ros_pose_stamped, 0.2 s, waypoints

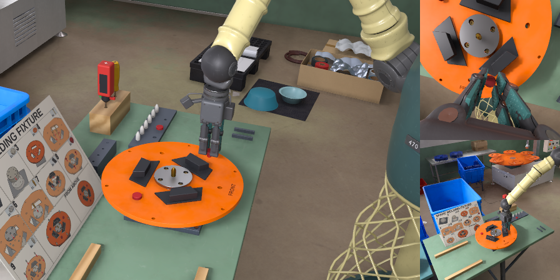R 691 -227 174, 1 -1 -100, -64 -76 0, 20. Base. Camera 1308 813 911, -44 -74 -51, -88 46 9
pose: {position: {x: 0.6907, y: -0.2270, z: 0.1745}, orientation: {x: 0.939, y: -0.343, z: 0.004, w: 0.003}}
gripper: {position: 0.0202}
base: {forward: 0.0000, left: 0.0000, turn_left: 0.000}

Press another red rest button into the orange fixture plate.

pose: {position: {x: 0.6897, y: -0.1766, z: 0.1647}, orientation: {x: 0.939, y: -0.343, z: 0.002, w: -0.001}}
gripper: {position: 0.0003}
